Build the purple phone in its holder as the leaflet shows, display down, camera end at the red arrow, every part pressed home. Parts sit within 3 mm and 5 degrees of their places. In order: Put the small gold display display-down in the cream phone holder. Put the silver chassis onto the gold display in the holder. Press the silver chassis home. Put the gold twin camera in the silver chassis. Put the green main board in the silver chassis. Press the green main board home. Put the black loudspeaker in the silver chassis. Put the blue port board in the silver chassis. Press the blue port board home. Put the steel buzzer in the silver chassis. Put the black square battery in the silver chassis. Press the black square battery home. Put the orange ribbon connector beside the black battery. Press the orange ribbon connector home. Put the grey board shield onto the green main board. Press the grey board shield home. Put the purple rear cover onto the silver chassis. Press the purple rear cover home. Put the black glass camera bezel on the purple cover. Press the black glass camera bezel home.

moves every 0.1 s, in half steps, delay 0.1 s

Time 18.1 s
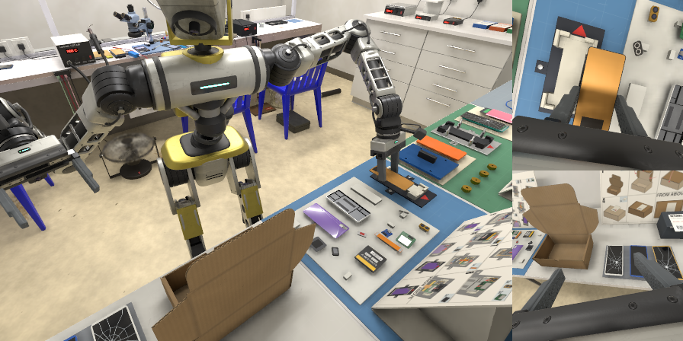C539 R414595341565552445438495422110e364621416 L604644423519595475421500439056e579560500

L546524520
L526520510
L511510505
L504504502
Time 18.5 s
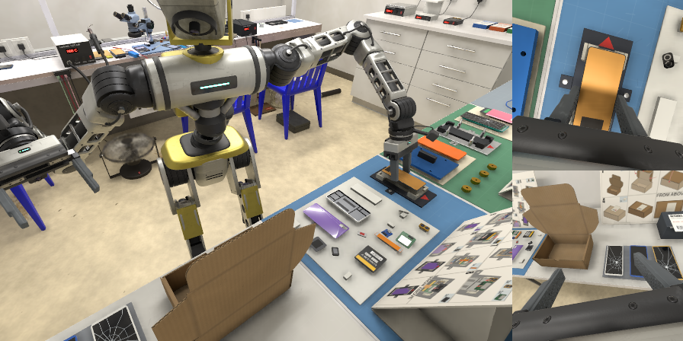C539 R414595341565552445438495422110e364621416 L617648428519595475420500440056e580561499

hold
hold
L496504498499502502500
L495506497
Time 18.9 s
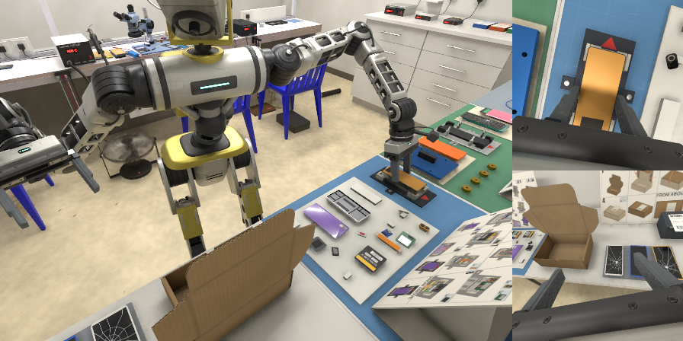C539 R414595341565552445438495422110e364621416 L617649429519595475420500440056e580561499

L496508498500502500500
L498510499
L500510500
L500506500
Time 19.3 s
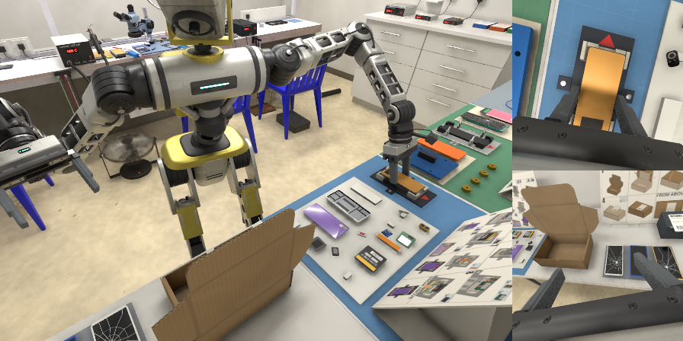C539 R414595341565552445438495422110e364621416 L617651428518595475419500441056e581561498

L501504503
L501504503
L501506503
L500506500
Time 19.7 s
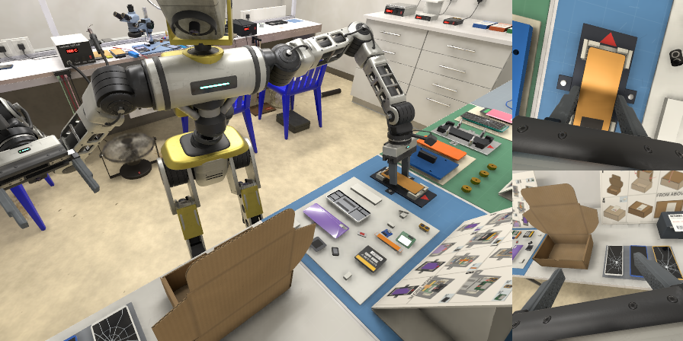C539 R414595341565552445438495422110e364621416 L617652429519595475419500441056e581562498

L499506497
hold
L500502500
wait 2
L500502500500500500510
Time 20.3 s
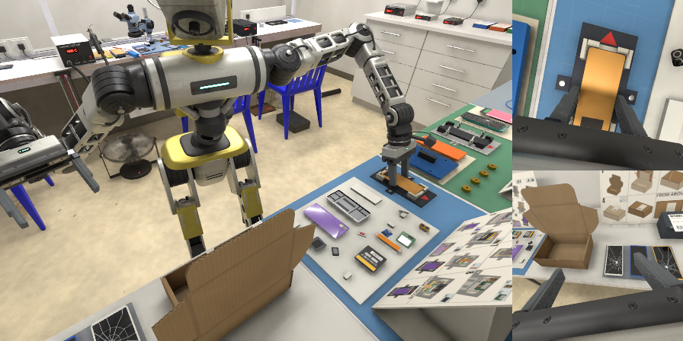C539 R414595341565552445438495422110e364621416 L617653428519595475420500441056e581562498

L500502500500500500506
hold
hold
L500494500
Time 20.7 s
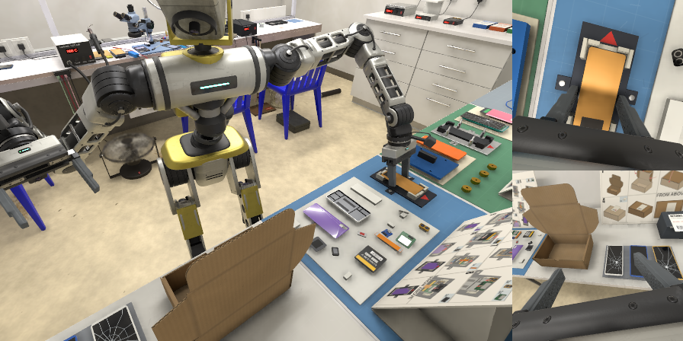C539 R414595341565552445438495422110e364621416 L617653428519595475420500441062e581562497

L500482500
L500474500
L500472500
L500474500
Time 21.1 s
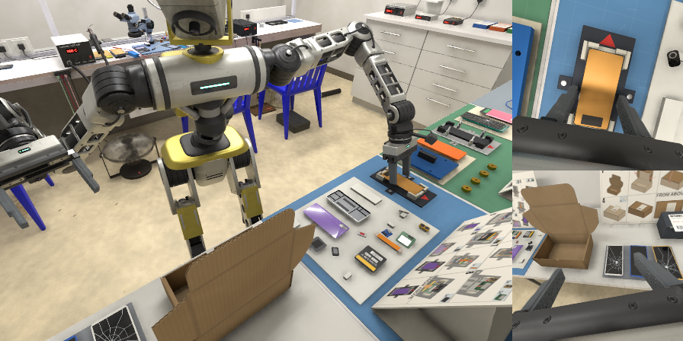C539 R414595341565552445438495422110e364621416 L617650428519595474420500441062e580561499

L500474500
L499480502
L500490500
hold
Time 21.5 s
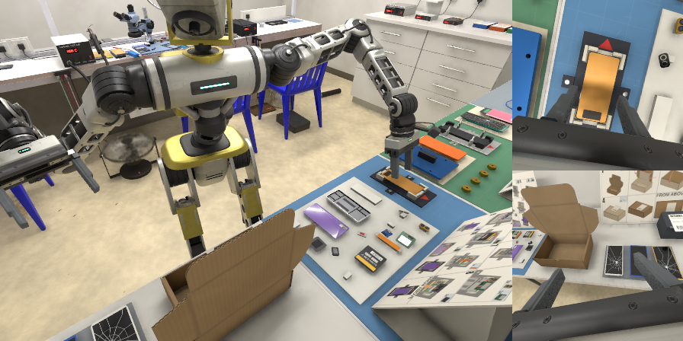C539 R414595341565552445438495422110e364621416 L617645429519595475420500441062e579559500

hold
L500500500
L495498497500500500504
L486494491
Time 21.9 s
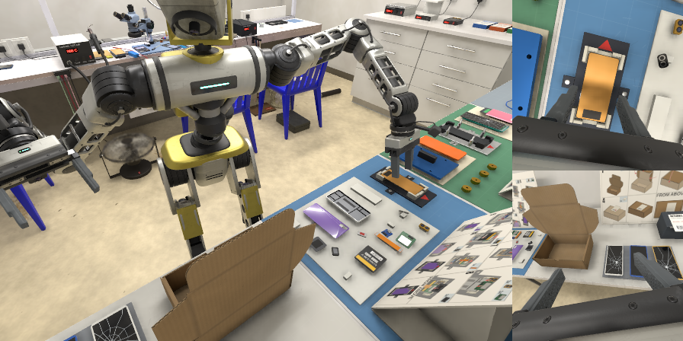C539 R414595341565552445438495422110e364621416 L617644428519595474420500441064e579559500

L469488481e499506502
L449486469e501508503
L430486455500502500500
L417488447
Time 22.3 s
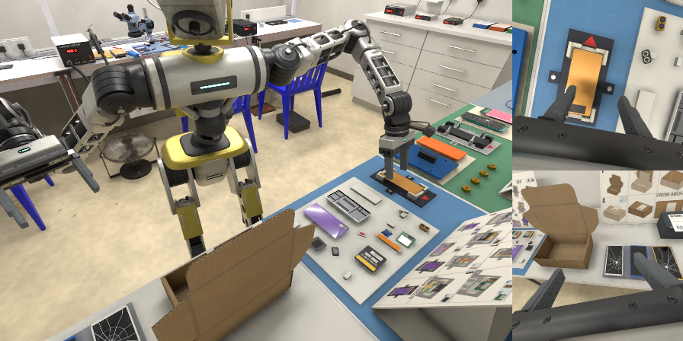C539 R414595341565552445438495422110e364621416 L608642423519595474419500441066e579560501

L410492443499502502500
L408496442499502502500
L408502442502502501500
L406508441502502501500
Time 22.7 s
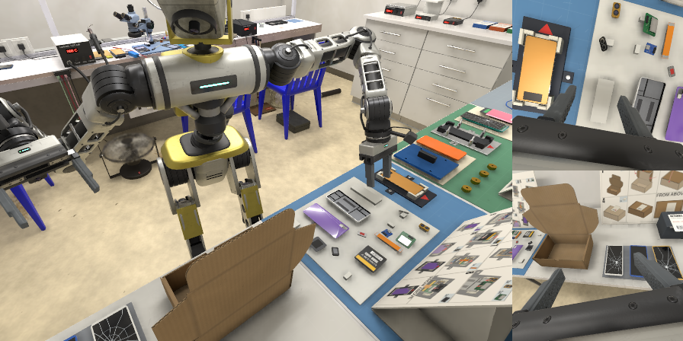C539 R414595341565552445438495422110e364621417 L589640411518595474419500442066e583564495

L412512447500502500500
L422516454
L440516462499502502500
L463516476
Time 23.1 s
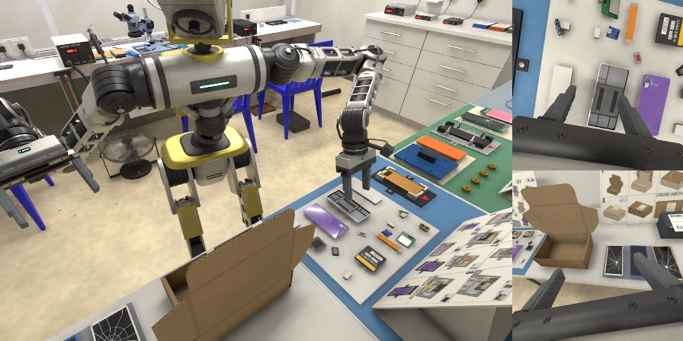C539 R414595341565552445438495422110e364621417 L572643401518595474418500443066e589574481

L481512489
L493506497
hold
hold
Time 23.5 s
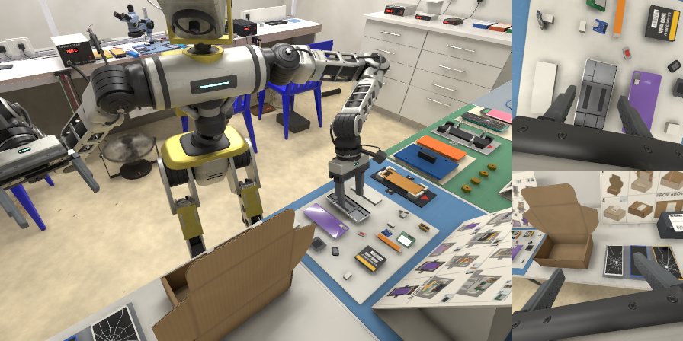C539 R414595341565552445438495422110e364621417 L568645398517595474418499443066e590578476

hold
hold
hold
L499500502
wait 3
L502510501501500498500
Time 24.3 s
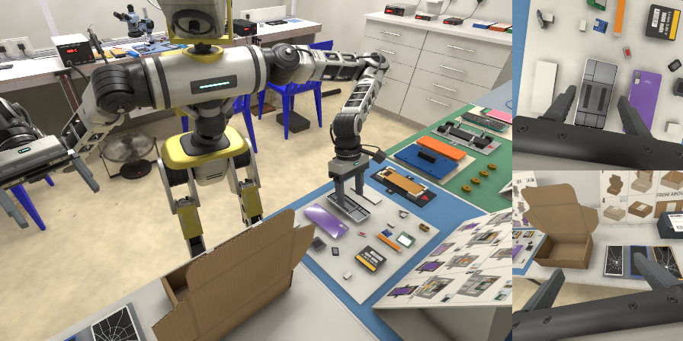C539 R414595341565552445438495422110e364621417 L568645398517595474418499443066e590578476

L502518501
L501524498
L501524498
L501520498
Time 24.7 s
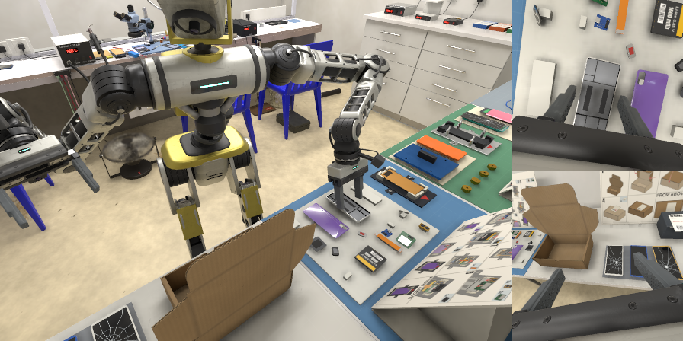C539 R414595341565552445438495422110e364621417 L568649398518595474418500443066e590579475

L500514500
hold
hold
hold
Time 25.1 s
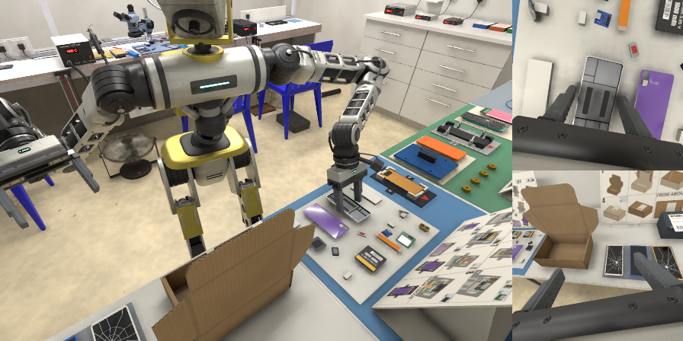C539 R414595341565552445438495422110e364621417 L568652398518595474418500443066e590580474

L500500500500500500485
hold
hold
hold
L500496500
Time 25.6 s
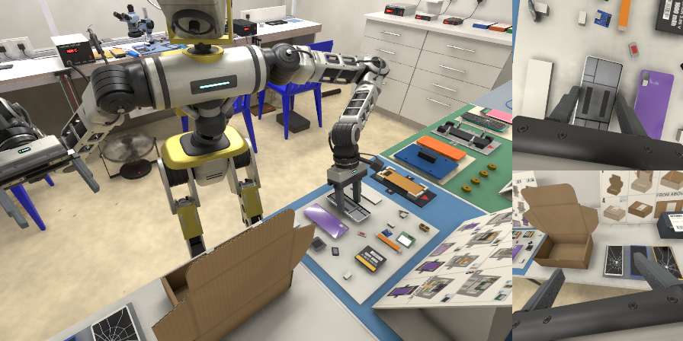C539 R414595341565552445438495422110e364621417 L568652398518595474418500443057e590580474

L500492500
L507480503
L519462511
L541456522
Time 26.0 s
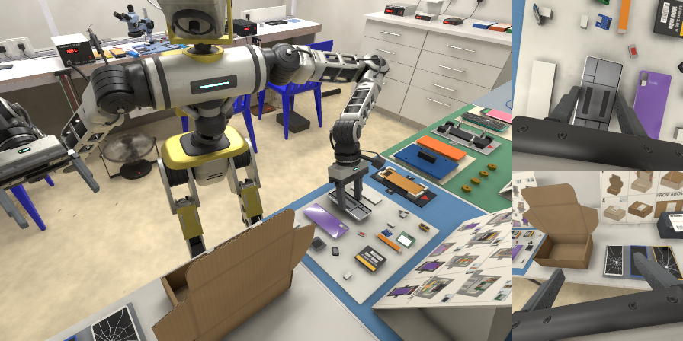C539 R414595341565552445438495422110e364621417 L569649399518595474418500443057e590579475

L565464536500498500500
L583476544
L589486550500498500500
L591494550e473464556
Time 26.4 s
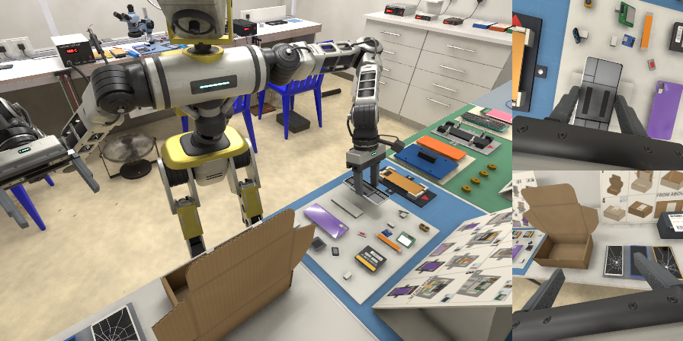C539 R414595341565552445438495422110e364621417 L581642405518595474418500443057e587570487

L592498549500498500500
L592504549
L591510550501498498500
L584516547501498498500
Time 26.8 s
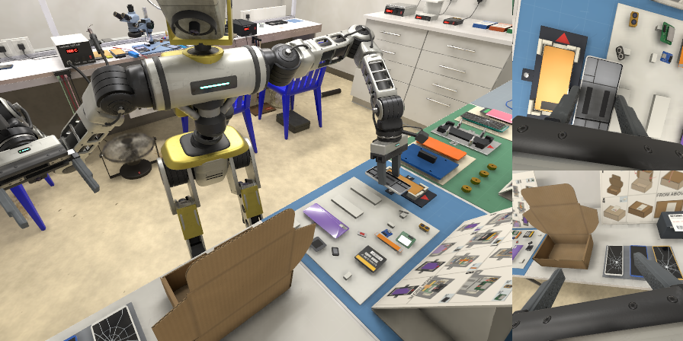C539 R414595341565552445438495422110e364621416 L603642417518595475419500442057e582563497

L574520540
L556520531500498500500
L535516519
L517512510
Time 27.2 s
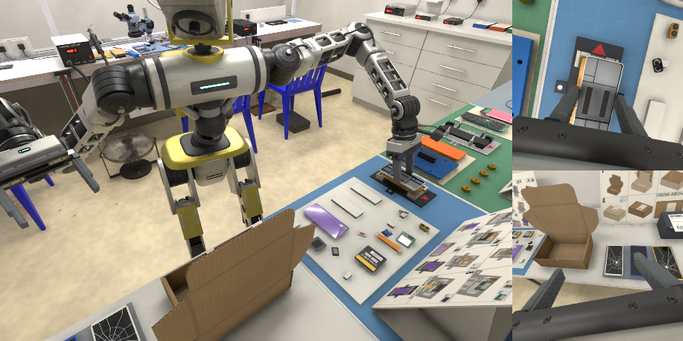C539 R414595341565552445438495422110e364621416 L617646425518595475420500441057e581562498

hold
hold
hold
hold
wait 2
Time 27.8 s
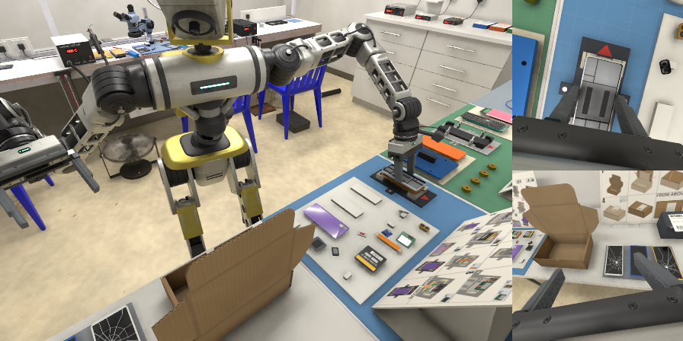C539 R414595341565552445438495422110e364621416 L619647426519595475420500441057e581562498

L499500497
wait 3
L502502501
L502506501
L499508502
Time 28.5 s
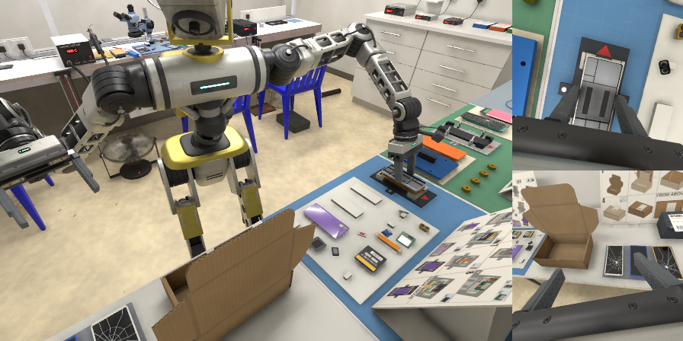C539 R414595341565552445438495422110e364621416 L619647426519595475420500441057e581562497

L499510502
L500508500
L500508500
L501506503
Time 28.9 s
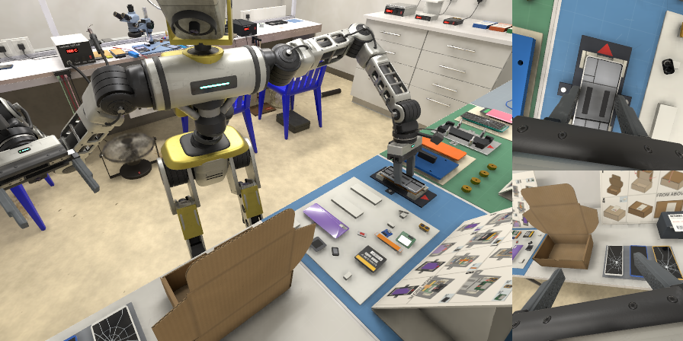C539 R414595341565552445438495422110e364621416 L619649426519595475420500441057e582562497

L500504504
L501504503
L500504500
hold
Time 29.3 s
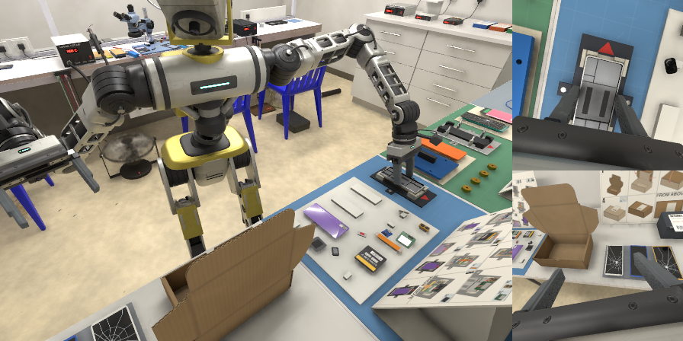C539 R414595341565552445438495422110e364621416 L619650426519595475420500440057e582562497

hold
L500502500500500500510
L500502500500500500506
hold
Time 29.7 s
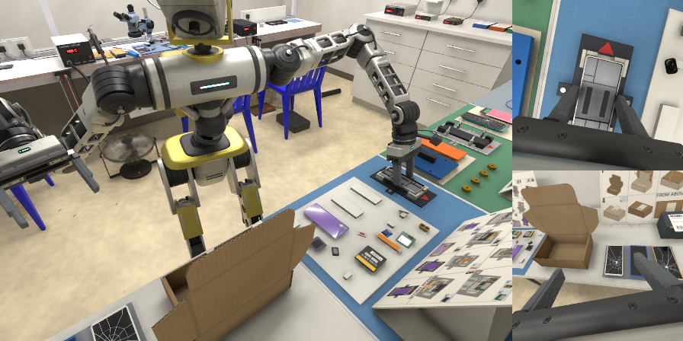C539 R414595341565552445438495422110e364621416 L619650426519595475420500440067e582562497

hold
L500496500
L500492500
L500488500
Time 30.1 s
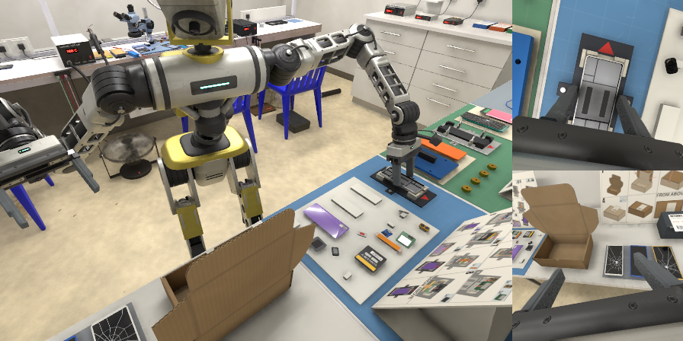C539 R414595341565552445438495422110e364621416 L619650426519595475420500440063e582563497

L500488500
L501492498
hold
hold
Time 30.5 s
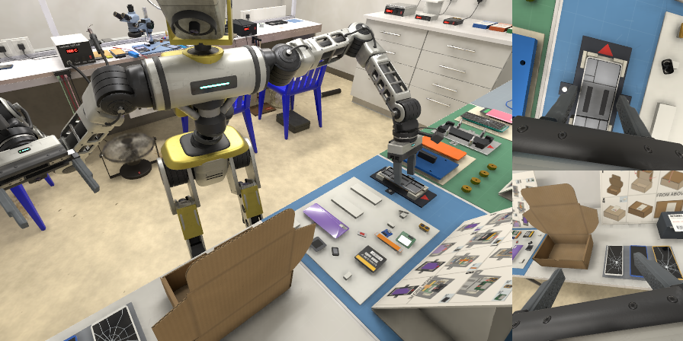C539 R414595341565552445438495422110e364621416 L619648426519595475420500440063e581562497

hold
L498500499500500500460
L500500500500500500460
L500500500500500500460
L500500500500500500477
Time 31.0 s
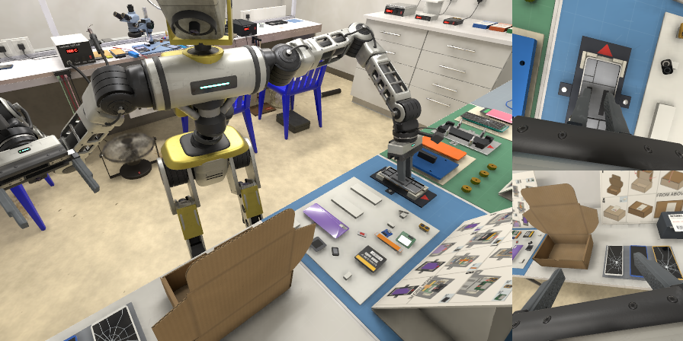C539 R414595341565552445438495422110e364621416 L619648426519595475420500440012e581562497

hold
hold
L500502500
L501504498
L502508496
